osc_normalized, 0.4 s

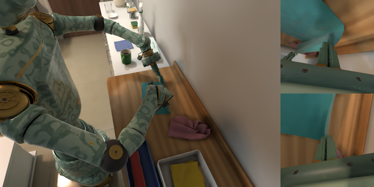R 591 -84 93, 41 35 -84, 80 31 51, 2. L 615 149 87, 33 -58 -75, 87 49 1, 2. Base. Camera 371 -551 767, 12 63 -77, 98 -20 -1

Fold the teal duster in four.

[-0.160, 0.028, -0.112, -0.080, -0.069, -0.102, 1.00, -0.160, 0.018, -0.113, 0.002, 0.011, 0.075, 1.00, 0.000, 0.000, 0.000]
